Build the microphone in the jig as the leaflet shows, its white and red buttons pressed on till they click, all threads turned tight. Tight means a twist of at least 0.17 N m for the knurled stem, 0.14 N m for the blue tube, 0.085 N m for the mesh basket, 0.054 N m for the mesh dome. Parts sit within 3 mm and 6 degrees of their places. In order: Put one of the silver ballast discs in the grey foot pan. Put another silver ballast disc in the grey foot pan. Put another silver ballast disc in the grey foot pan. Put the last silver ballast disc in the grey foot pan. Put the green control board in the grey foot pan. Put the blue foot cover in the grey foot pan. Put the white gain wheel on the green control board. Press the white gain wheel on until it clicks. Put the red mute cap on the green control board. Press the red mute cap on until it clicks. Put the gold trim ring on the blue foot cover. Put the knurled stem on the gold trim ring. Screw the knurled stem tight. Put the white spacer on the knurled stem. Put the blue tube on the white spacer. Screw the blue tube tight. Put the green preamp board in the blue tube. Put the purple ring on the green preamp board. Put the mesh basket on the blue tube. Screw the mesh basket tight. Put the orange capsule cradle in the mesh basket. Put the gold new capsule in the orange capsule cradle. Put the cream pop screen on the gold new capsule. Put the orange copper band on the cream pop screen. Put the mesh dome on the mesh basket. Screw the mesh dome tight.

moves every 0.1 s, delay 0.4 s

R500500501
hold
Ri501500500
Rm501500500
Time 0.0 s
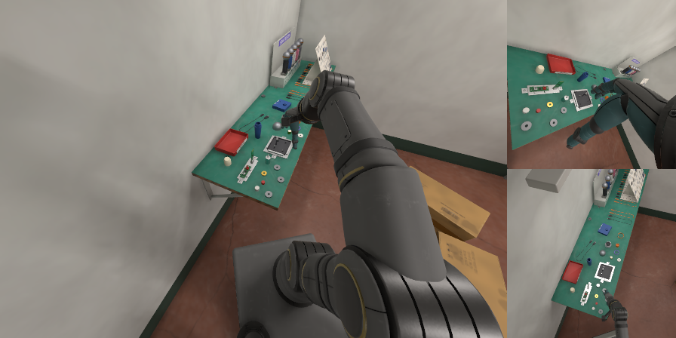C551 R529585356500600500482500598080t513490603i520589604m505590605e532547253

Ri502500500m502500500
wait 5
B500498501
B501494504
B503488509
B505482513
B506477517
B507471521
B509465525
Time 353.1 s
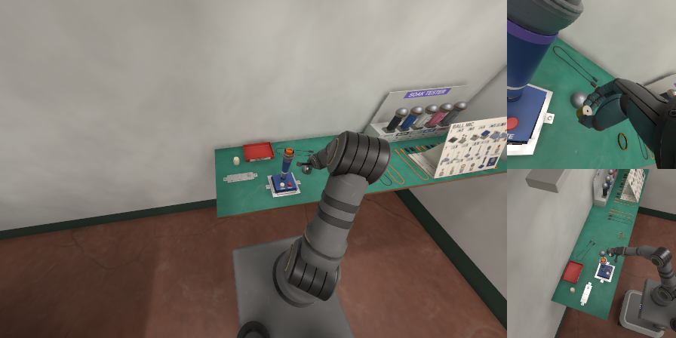C551 R567657385499600501527499596016t513524604i520553606m505554605e551555301

R465453503500492502500
R459471503500490502500
R460489503500491502500
R469499503500493502500
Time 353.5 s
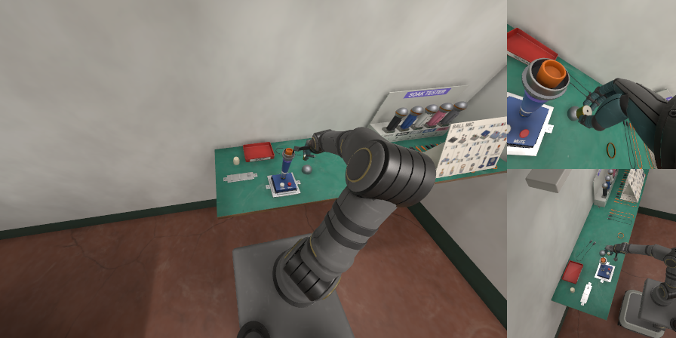C551 R558634385499600501520499598016t513524604i520552606m505554605e549549288

R482503503500496501500
R492502502500498501500
R498501501
hold
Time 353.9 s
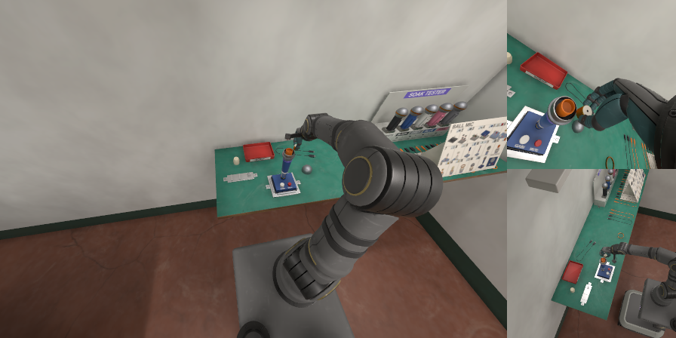C551 R544624386496600501509499600016t513524604i520552606m505554605e546548286

hold
hold
hold
hold
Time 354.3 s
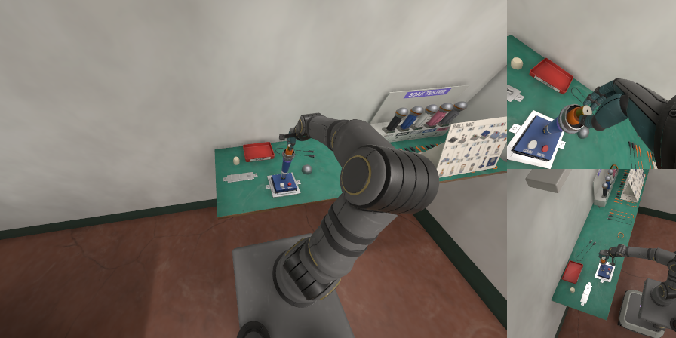C551 R540625386495600501506499600016t513524604i520552606m505554605e546548287

R500501501500500498500
R500502502500500497500
R500504502500500497500
R501505501500500498500
R500506501
R500507500
R500507500
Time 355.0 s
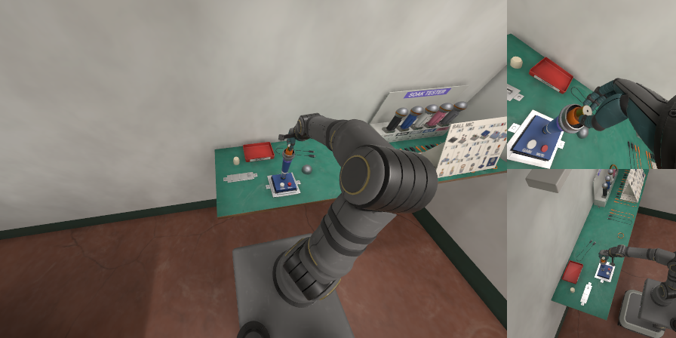C551 R540625386498600501506499600016t513524604i520552606m505554605e546548288

R501507500
hold
hold
hold
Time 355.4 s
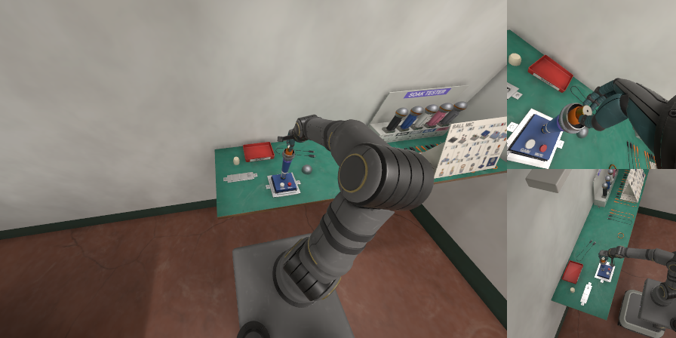C551 R540628387499600501506499600016t513524604i520552606m505554605e546549289

Rt501504499i499498499
Rt500501500i500499500m500499500
Rt500499500i500501500m500501500
Rt500499500i500501500m500502500
Rt500498500i500502500m500503500
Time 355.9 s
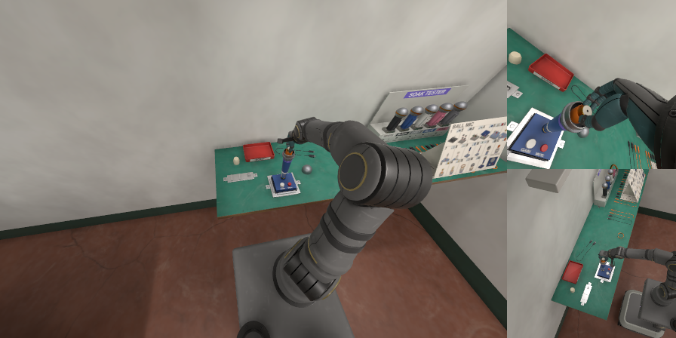C551 R540629386499600501506499600016t513524604i520552606m505554605e546549289

Rt500497500i500503500m500503500
Rt500495500i500506500m500505500
Rt500497500
hold
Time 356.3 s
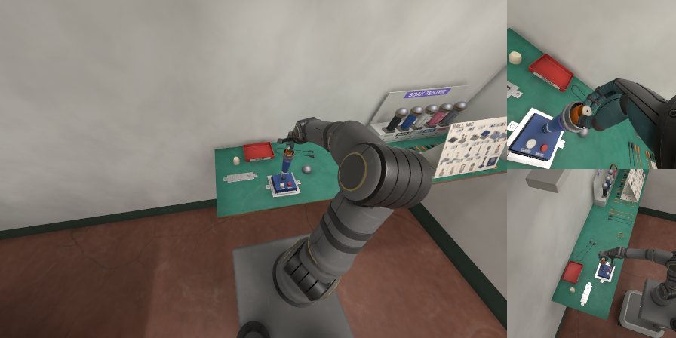C551 R540629386499600501506499600019t513522605i520554606m505555605e546549289

hold
hold
hold
R500491501t500495500i500505500m500505500
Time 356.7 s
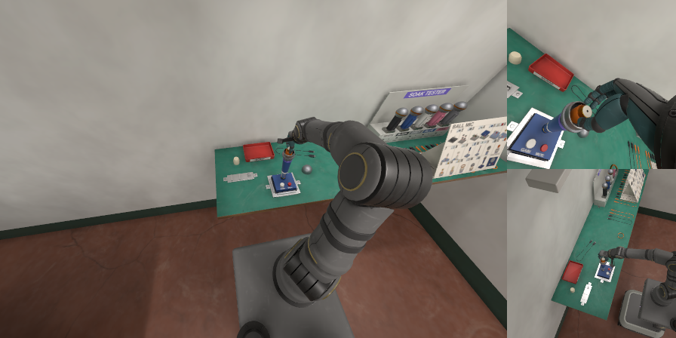C551 R540629386499600501506499600028t512519604i520559606m506560605e546549289

R497484502t500491500i500509500m500509500
R483487510500497500500
R468500518499494499500
R456519525499492499500
R451533528500491500500
R449542528500491500500
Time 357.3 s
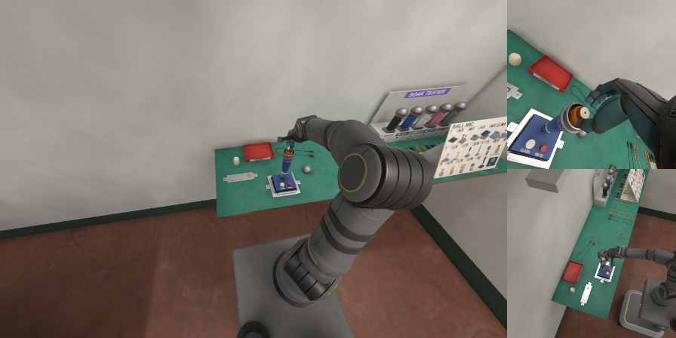C551 R540626387499600501506499600040t512513605i520566606m506566605e545549289

R449545527500491500500
R450546527501491500500
R450545527501491500500
R450545527501491500500
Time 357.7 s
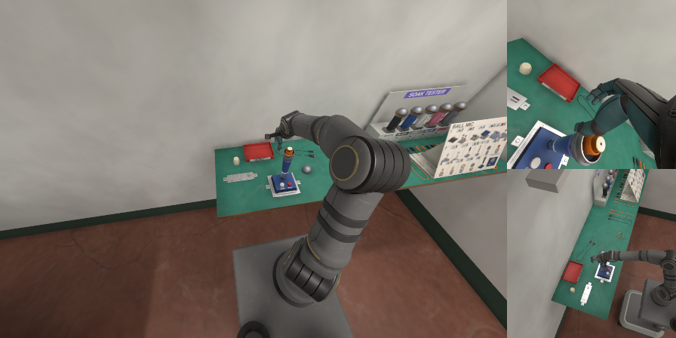C551 R524633396499600500496500600046t512510604i520569606m506569605e545555303

R450545527500491500500
R451545528501491500500e478552535
R452545527501491500500
R455542526501492501500
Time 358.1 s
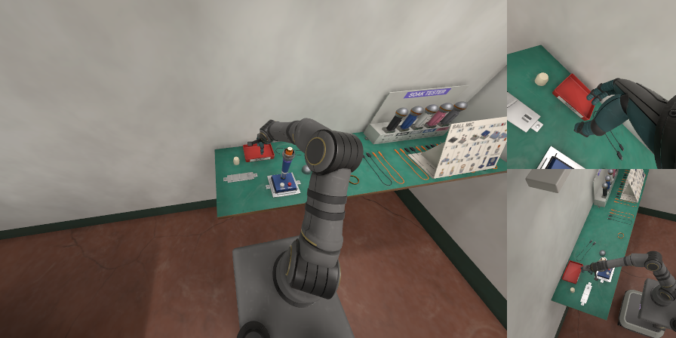C551 R505650406500600499484501599046t512510604i520569606m506569605e538567319

R459537523501493501500
R469528518501495501500
R479519512501496500500
R490510507
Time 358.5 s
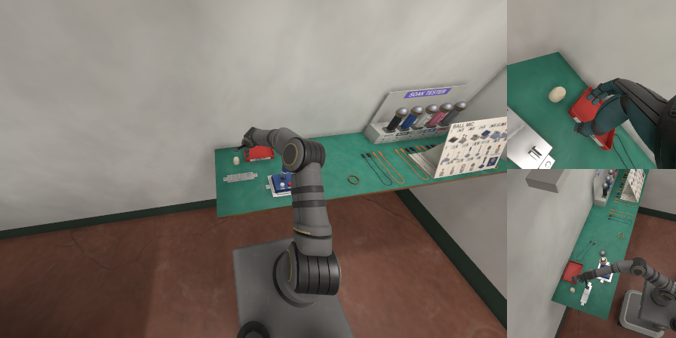C551 R486666416501600499473501596046t512510604i520569606m506569605e529587331

hold
hold
hold
hold
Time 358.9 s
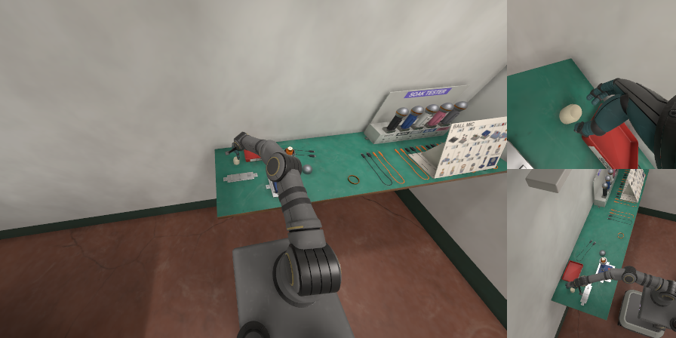C551 R475676421501600500466501594046t512510604i520569606m506569605e522603334

hold
R501499500
hold
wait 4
R500506499
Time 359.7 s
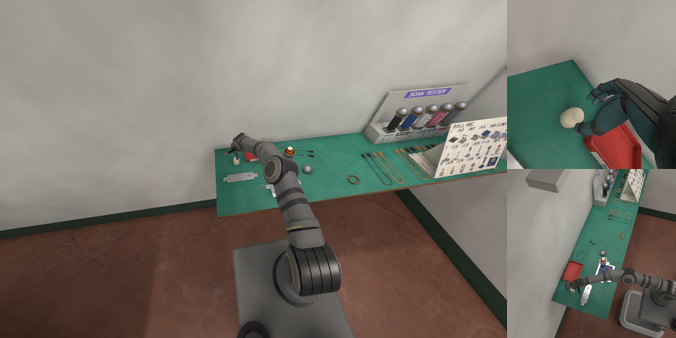C551 R475677422500600500466500594046t512510604i520569606m506569605e522603334

R500513499499500501500
R500519499
R501521500
R501518500
R501513500
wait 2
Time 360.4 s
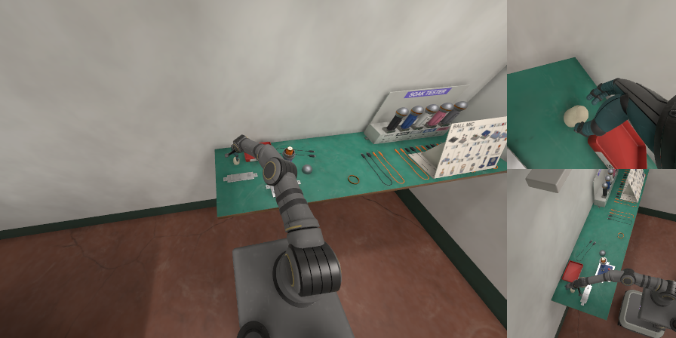C551 R474682422500600499466501594046t512510604i520569606m506569605e521608334

hold
Rt500504500i500497500m500497500
Rt500506500i500495500m500495500
Rt500506500m500495500
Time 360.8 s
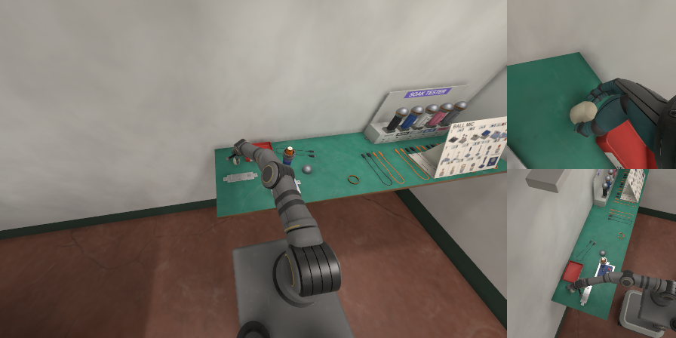C551 R475686422500600499466501594046t512510604i520569606m506569605e520610334

Rt500505500i500495500m500495500
Rt500504500i500494500m500495500
Rt500504500i500494500m500495500
Rt500499500i499499500m500495500
Rt501504499i499498499m500499499
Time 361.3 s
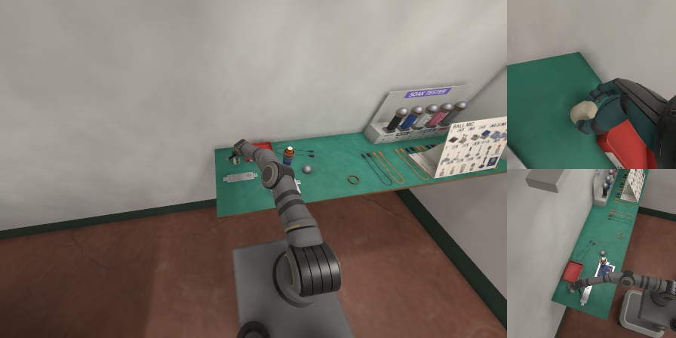C551 R475686422500600499466501594036t512515605i520564606m506564605e520610334

hold
R501495500t500506499i500497499m500499499
R501489500i500497500
R501484500
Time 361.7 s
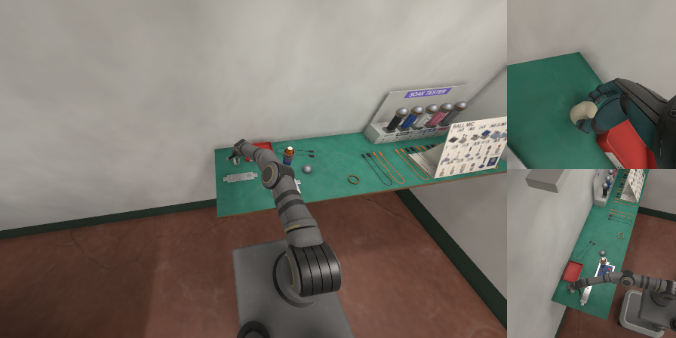C551 R475686422500600499466501594033t512515605i520561606m506560606e520610334

R500482500
R500488500
R500493500
hold
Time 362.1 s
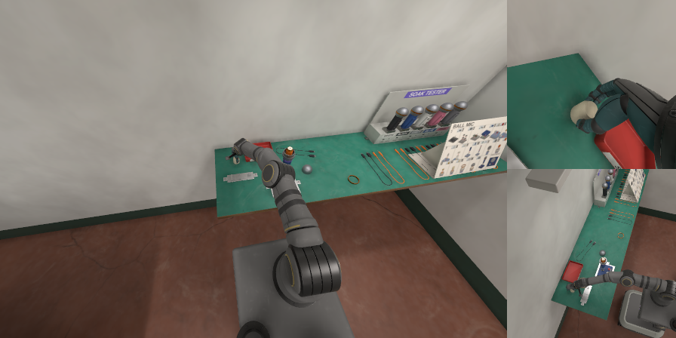C551 R475683422500600499466500594032t512516604i520561606m506561605e521608334

hold
hold
R506493497500501500500
R514485493500502500500
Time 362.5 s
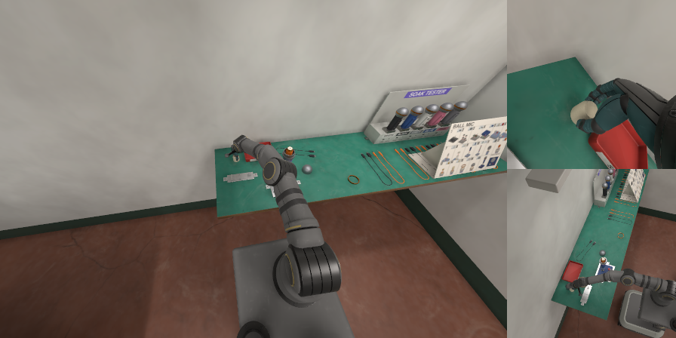C551 R474680422500600499466501594032t512516604i520561606m506561605e521605334

R525473487500504500500
R534464482500506501500
R541456478500507501500
R545452475500508501500e529441475
R547450474499508500500
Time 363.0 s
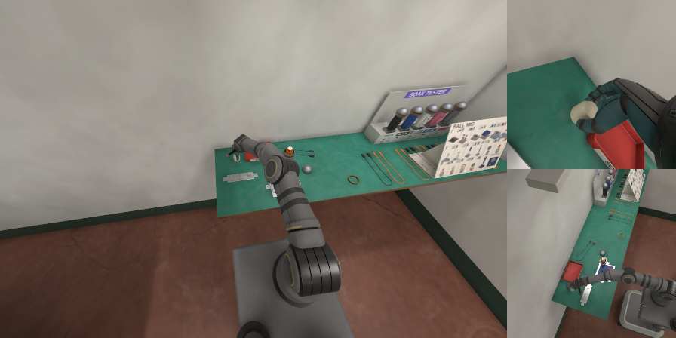C551 R477677420500600499468500595032t512516604i520561606m506561605e525597333

R547449474499508500500
R547449474499508500500
R547449474499508500500
R546449475499508500500
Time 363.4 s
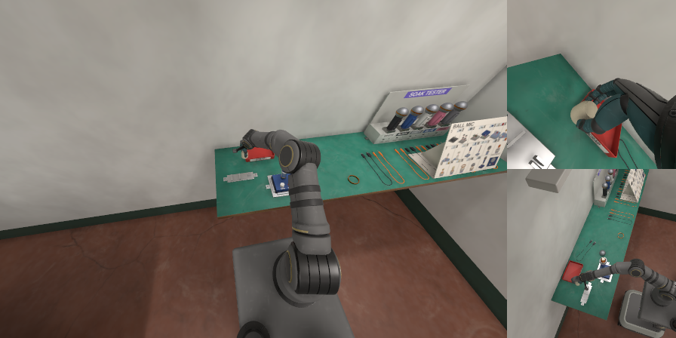C551 R492661412498600500477499597032t512516604i520561606m506561605e535574324

R546449475499508501500
R547449475500508501500
R547451475500509501500
R547461475499509500500
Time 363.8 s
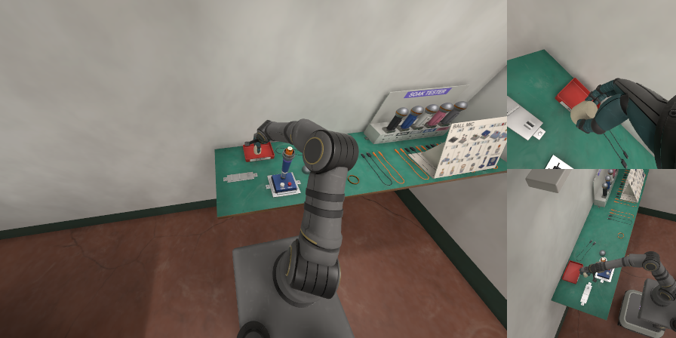C551 R510642403498600500487499599032t512516604i520561606m506561605e543559310

R545474475499508500500
R537488480499506500500
R527498486
R515502493500502500500
